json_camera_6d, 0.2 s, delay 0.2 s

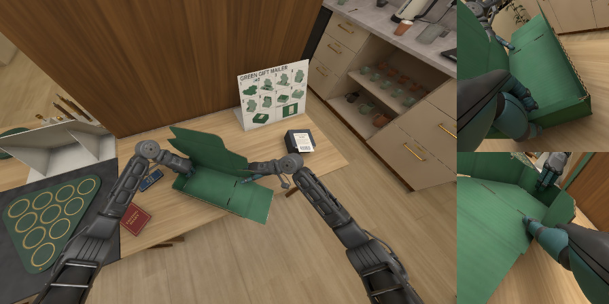R 117 130 742, -9 53 84, -96 -27 7, 39, tips 67 96 79, 30 146 94, 4 154 102, -17 145 97. L -196 108 727, 4 48 88, -99 -11 10, 5, tips 13 -30 125, 22 -48 121, 5 -51 120, -10 -43 54. Base. Head 0 60. Camera 1505, 0 -50 -87
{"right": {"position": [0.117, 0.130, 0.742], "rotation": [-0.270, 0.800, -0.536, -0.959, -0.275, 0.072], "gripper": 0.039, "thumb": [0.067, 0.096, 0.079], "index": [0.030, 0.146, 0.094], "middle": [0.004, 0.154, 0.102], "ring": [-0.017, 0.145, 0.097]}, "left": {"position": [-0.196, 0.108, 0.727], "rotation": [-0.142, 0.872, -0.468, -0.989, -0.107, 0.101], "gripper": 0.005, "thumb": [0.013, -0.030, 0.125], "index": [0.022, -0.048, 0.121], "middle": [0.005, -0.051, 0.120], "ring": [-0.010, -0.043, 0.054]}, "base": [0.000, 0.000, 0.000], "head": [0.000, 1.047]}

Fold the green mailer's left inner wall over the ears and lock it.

{"right": {"position": [0.114, 0.132, 0.744], "rotation": [-0.265, 0.825, -0.500, -0.963, -0.251, 0.096], "gripper": 0.024, "thumb": [0.040, 0.109, 0.074], "index": [0.029, 0.147, 0.091], "middle": [0.005, 0.154, 0.102], "ring": [-0.018, 0.145, 0.098]}, "left": {"position": [-0.196, 0.116, 0.737], "rotation": [-0.169, 0.853, -0.495, -0.984, -0.118, 0.133], "gripper": 0.000, "thumb": [0.019, -0.069, 0.108], "index": [0.021, -0.047, 0.120], "middle": [0.005, -0.050, 0.118], "ring": [-0.010, -0.043, 0.056]}, "base": [0.000, 0.000, 0.000], "head": [-0.002, 1.047]}
